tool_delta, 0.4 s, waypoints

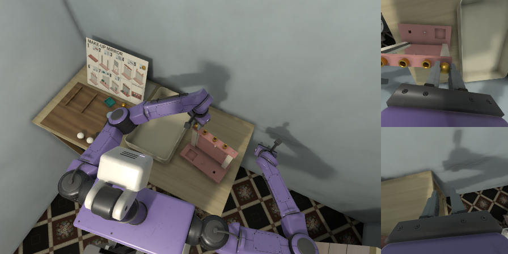R 436 1010 395, 32 71 63, 89 1 -46, 30. L 72 878 450, 0 100 0, -70 0 71, 24. Base. Camera 1935, 4 89 45, 100 -4 0

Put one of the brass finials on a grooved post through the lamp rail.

R500500500 L499501506499500493494
